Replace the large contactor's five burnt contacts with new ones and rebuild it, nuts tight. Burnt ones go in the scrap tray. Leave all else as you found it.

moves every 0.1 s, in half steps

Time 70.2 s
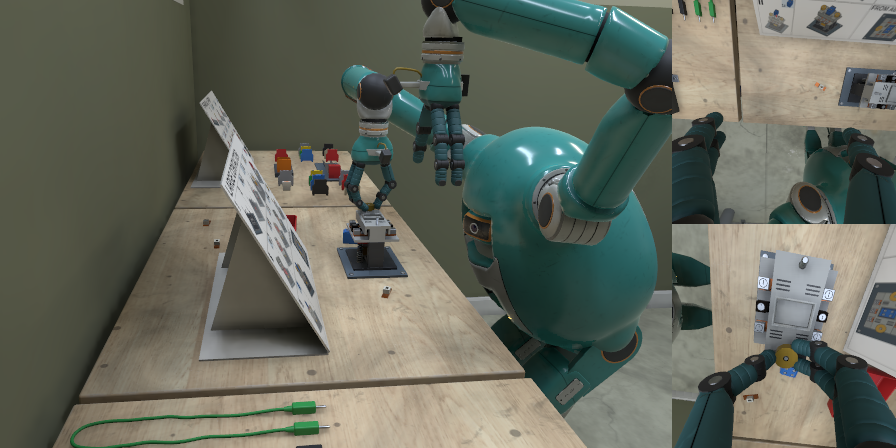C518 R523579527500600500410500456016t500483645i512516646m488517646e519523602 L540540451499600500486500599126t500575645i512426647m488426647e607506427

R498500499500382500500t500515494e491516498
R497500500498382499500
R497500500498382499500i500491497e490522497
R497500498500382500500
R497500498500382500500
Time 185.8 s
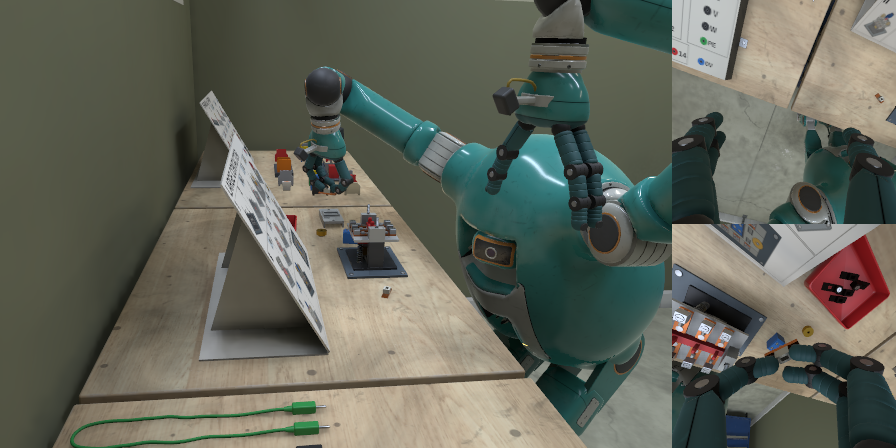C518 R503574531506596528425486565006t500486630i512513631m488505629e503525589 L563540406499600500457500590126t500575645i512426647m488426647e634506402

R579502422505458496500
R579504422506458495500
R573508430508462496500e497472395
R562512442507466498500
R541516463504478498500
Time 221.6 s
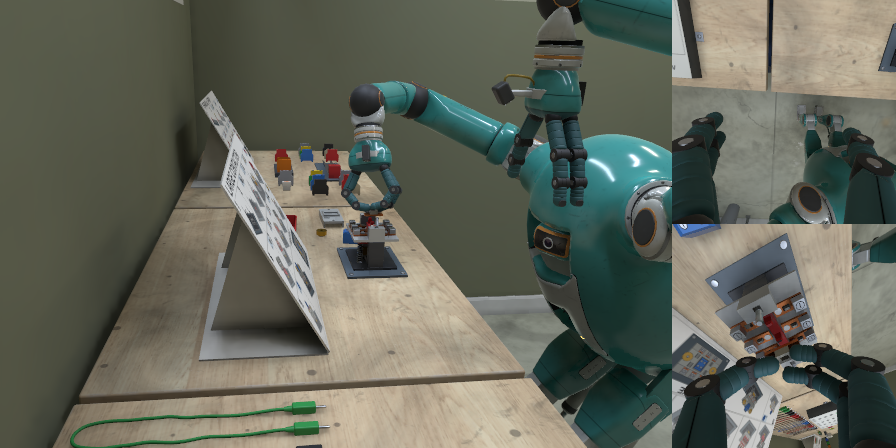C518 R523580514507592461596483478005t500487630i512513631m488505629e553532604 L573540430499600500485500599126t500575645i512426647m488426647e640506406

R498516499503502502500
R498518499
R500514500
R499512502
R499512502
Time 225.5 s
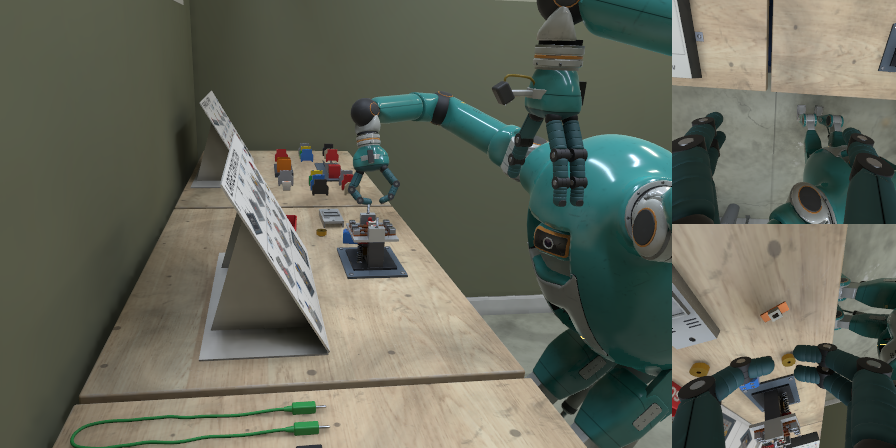C518 R530594573514593465599485499018t500482630i512517630m488517630e579541640 L573540430499600500485500599126t500575645i512426647m488426647e640506406

R503538530
R502528511
R500514503
hold
hold
R500500500
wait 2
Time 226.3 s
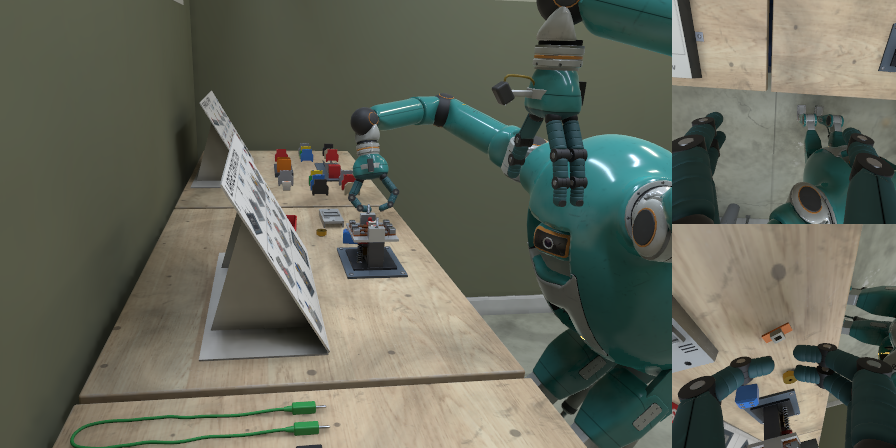C518 R530599575514593466599485500018t500482630i512517630m488517630e581542642 L573541430499600500485500599126t500575645i512426647m488426647e640506406

R497514500500498500500
R497528500
R497532500
R497528500
R498520499
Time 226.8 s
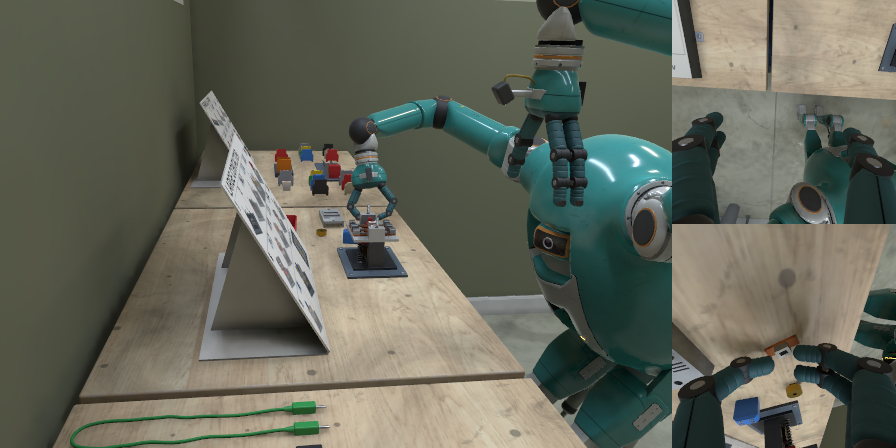C518 R529606576514593466599485501018t500482630i512517630m488517630e580544641 L573541430499600500485500599126t500575645i512426647m488426647e640506406

R500514500
R500508500500498500500
hold
hold
hold
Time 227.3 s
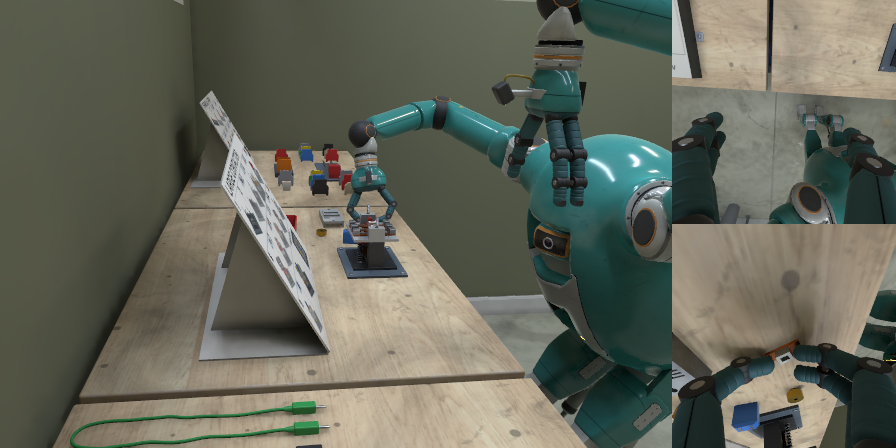C518 R529607575514593466599485502018t500482629i512517630m488517630e580544641 L573541430499600500485500599126t500575645i512426647m488426647e640506406

hold
hold
Rt500505500i500495500m500495500
hold
Rm500495500
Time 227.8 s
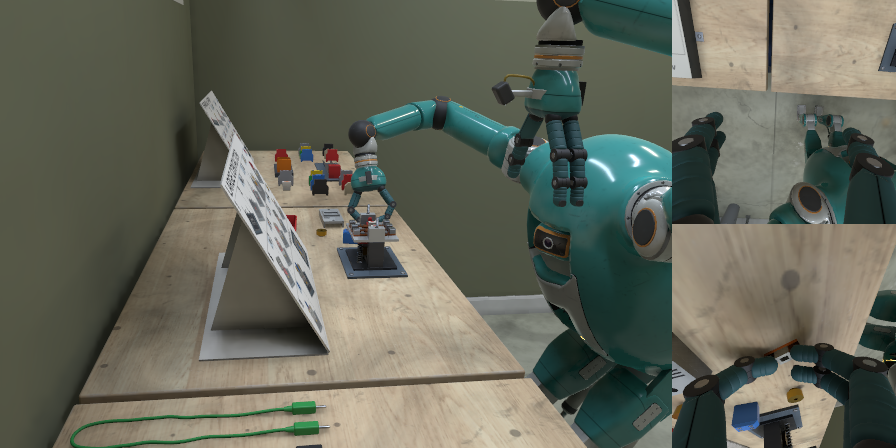C518 R529607575514593466599485502010t500486630i512514630m488513631e579544641 L573541430499600500485500599126t500575645i512426647m488426647e640506406

Rt500504500i500495500m500495500
Rt500498500i500501500m500495500
Rm500495500
Ri500500499m500495500
Rt500501500m500500499
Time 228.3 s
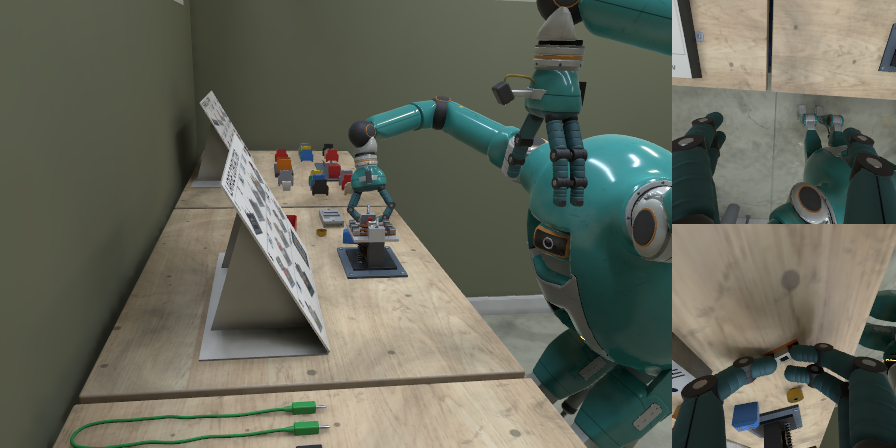C518 R529607575514593466599485502009t500484630i512514631m488507631e580544641 L573541430499600500485500599126t500575645i512426647m488426647e640506406

Rt500503498i500497499m500500499
Rt500505498i500496499m500499499
hold
hold
R500496500
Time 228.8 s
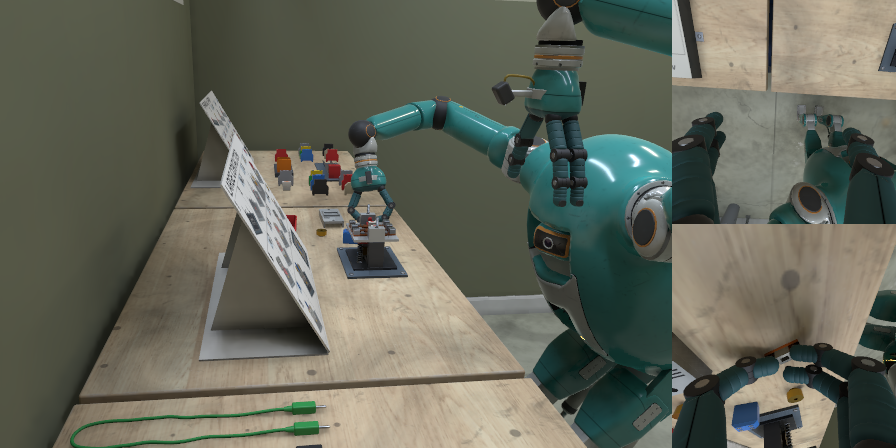C518 R529607575514593466599485502006t500487629i512514631m488506629e579544641 L573541430499600500485500599126t500575645i512426647m488426647e640506406

R500488500i500496498
R500478500
R500470500
R500472500
hold
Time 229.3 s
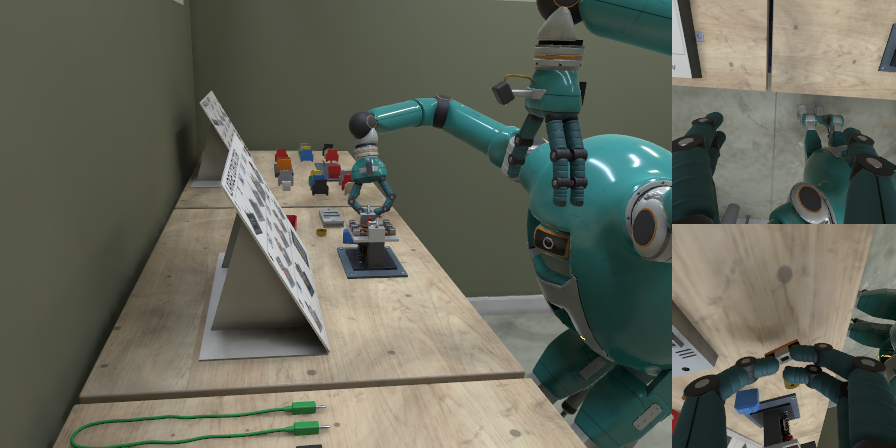C518 R529601575514593466599485502006t500487629i512514631m488506629e580543641 L573540430499600500485500599126t500575645i512426647m488426647e640506406

hold
hold
R498482473500504500500
R492462444500508500500e473486477
R490450424501510498500e461480465
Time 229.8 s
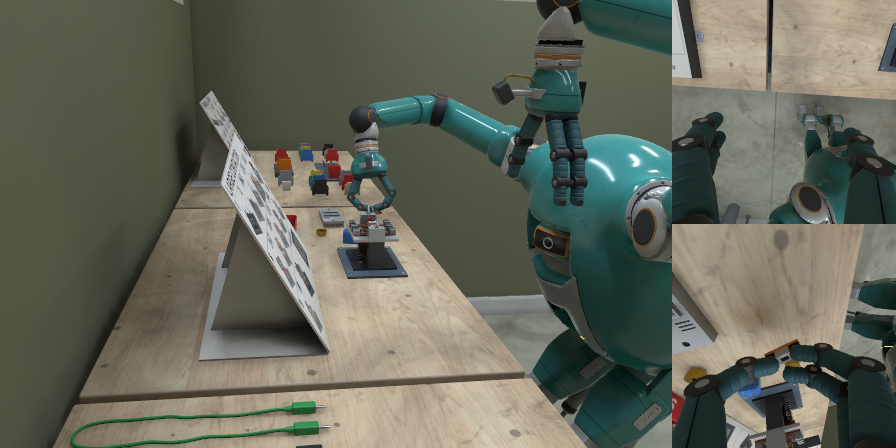C518 R528596568513593465599485498006t500487629i512514631m488506629e577542639 L573540430499600500485500599126t500575645i512426647m488426647e640506406

R489450419500512500500e457482460
R488450416500512500500e457480455
R488450416500510500500e457478450
R488450413500510500500e458476446
R488450413500512500500
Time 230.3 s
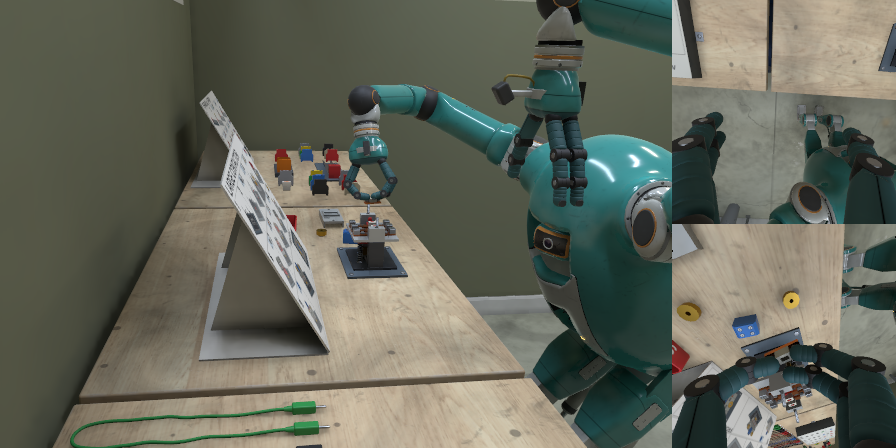C518 R525582545510593465598485488006t500487629i512514631m488506629e566536626 L573540430499600500485500599126t500575645i512426647m488426647e640506406

R488450413499512502500
R490452414499512502500
R489458412500512500500e469472431
R488470416500510500500e472474428
R492506444499510502500
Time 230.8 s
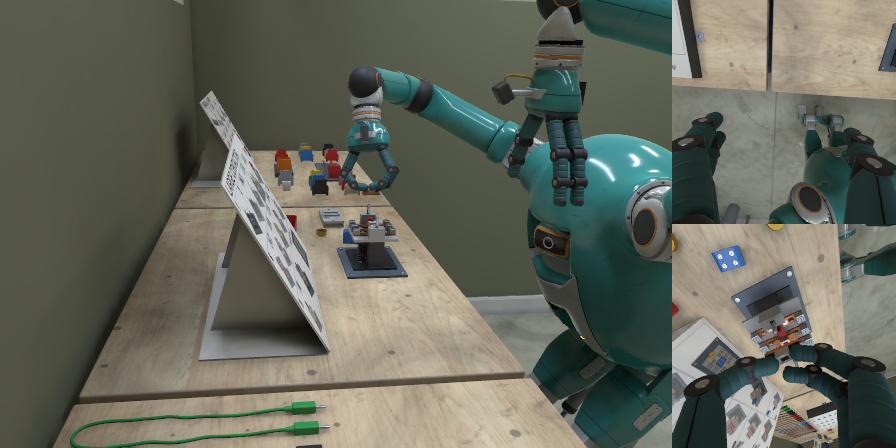C518 R522572522506593464596485478006t500487629i512514631m488506629e556529608 L573541430499600500485500599126t500575645i512426647m488426647e640506406

R497540478499508502500
R500546497
R502532501
R502516501
Rt500503499i500495497m500499500
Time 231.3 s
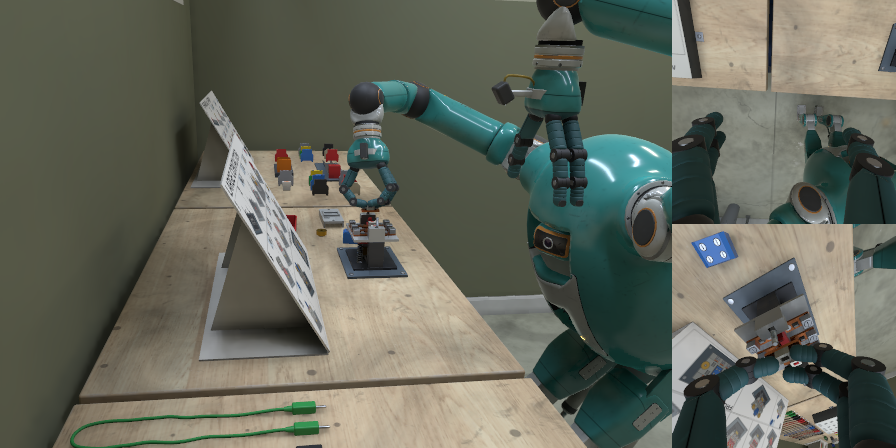C518 R522580520505593463596485475006t500487629i512514631m488506629e555532608 L573541430499600500485500599126t500575645i512426647m488426647e640506406

hold
hold
hold
R500508500
R500516500500500497500
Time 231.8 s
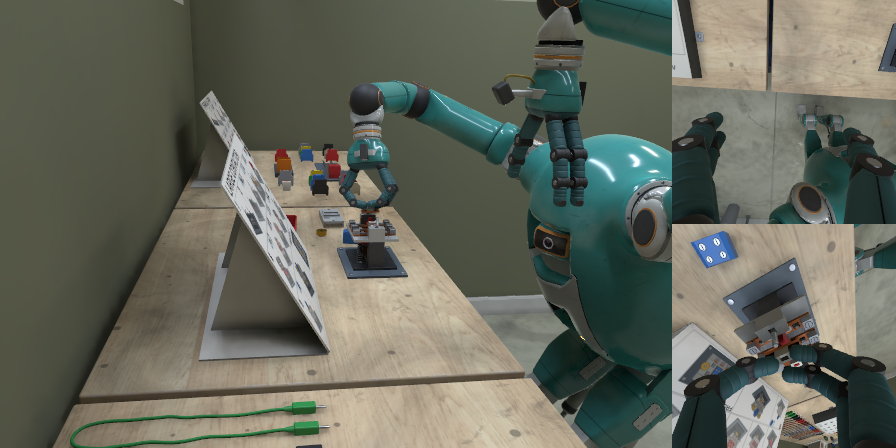C518 R522581521505593463596485475005t500487630i512513631m488505629e555532608 L573540430499600500485500599126t500575645i512426647m488426647e640506406

R500518500
R501514498
R501512498
R500514500
R500514500e500500500
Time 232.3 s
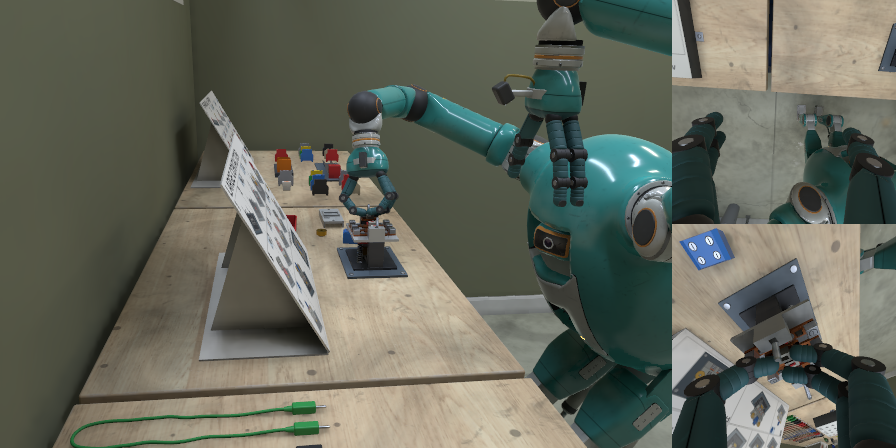C518 R522585520506593463596484475005t500487630i512513631m488505629e554534608 L573541430499600500485500599126t500575645i512426647m488426647e640506406

R500514500e500500500
R500508500e500500500
hold
hold
Rt500502499i500496498
Rt500501500i500499500
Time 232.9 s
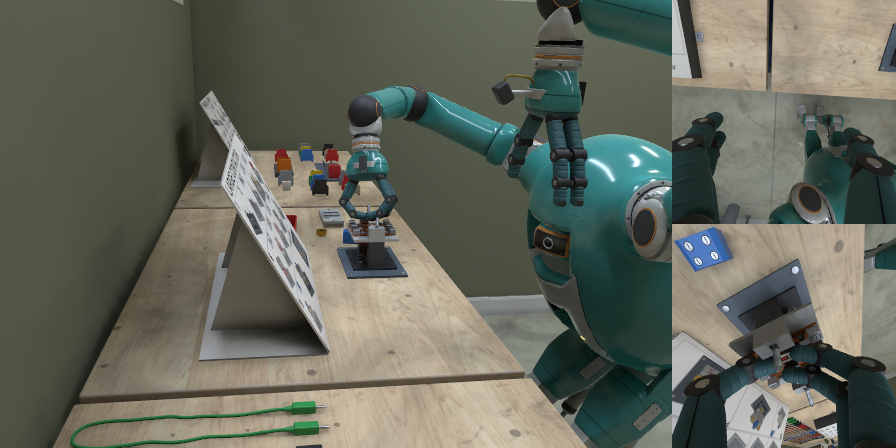C518 R522587520506593463596484475005t500487630i512513631m488505629e554534608 L573541430499600500485500599126t500575645i512426647m488426647e640506406

Rt500499500i500501500m500501500
Rt500498500i500502500m500503500
Rt500496500i500504500m500504500
Rt500495500i500505500m500505500
Ri500502500
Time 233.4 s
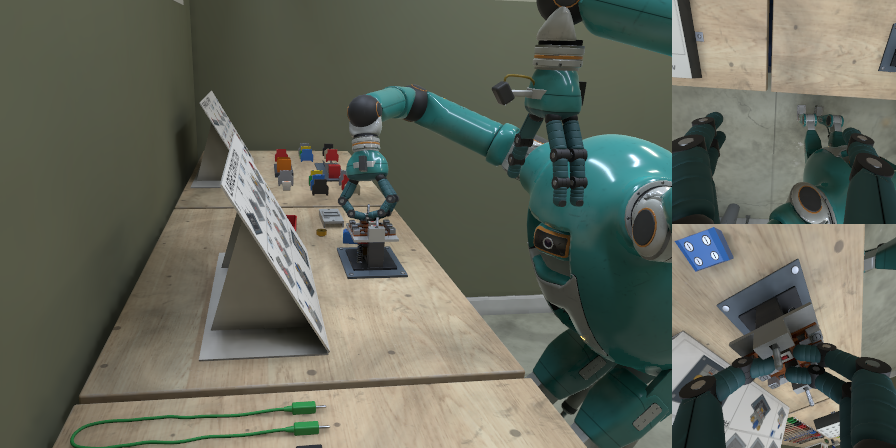C518 R522587520506593463596484475014t500482630i512518631m488509629e554534608 L573541430499600500485500599126t500575645i512426647m488426647e640506406

hold
Rt500500499i500499500m500506501
Rt500501500m500506501
Rt500501500
hold
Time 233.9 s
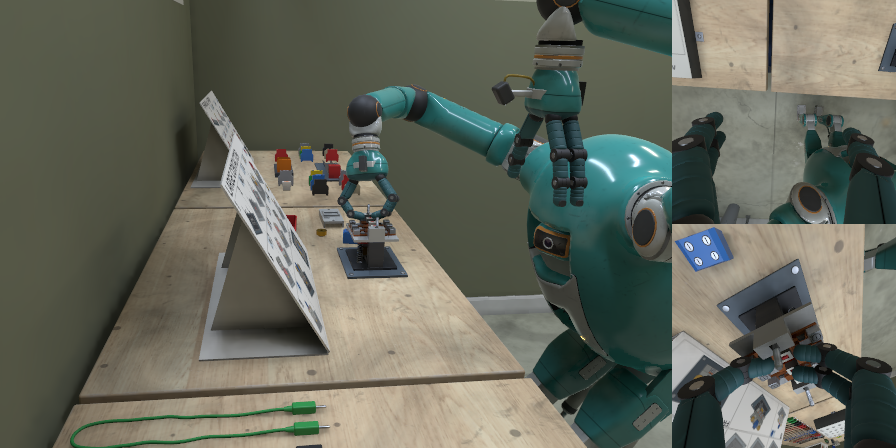C518 R522587520506593463596484475017t500482630i512517631m488516630e554534608 L573541430499600500485500599126t500575645i512426647m488426647e640506406

hold
R500488500
R500474500
R500468500
R500468500
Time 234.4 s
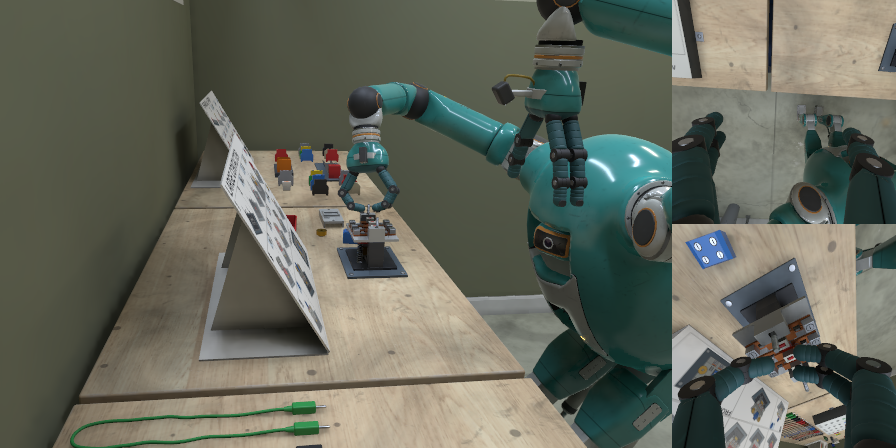C518 R522581520506593463596484475017t500482630i512517631m488516630e554533608 L573540430499600500485500599126t500575645i512426647m488426647e640506406

R500470500
R498472499
R500482500
hold
R500500500
hold
Rm500501500
R500500500t500494506i500506506m500507506
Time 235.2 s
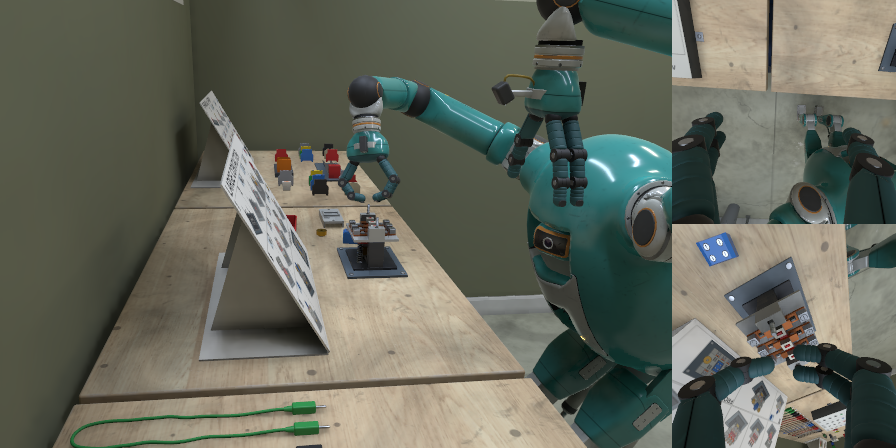C518 R522577520506593463596484475017t500482630i512517631m488516630e555531607 L573541430499600500485500599126t500575645i512426647m488426647e640506406

Rt500477516i500524516m500524516
Rt500458517i500544517m500544517
Rt500452510i500549509m500550510
Rt500464502i500535501
Rt500479498i500519498m500519498
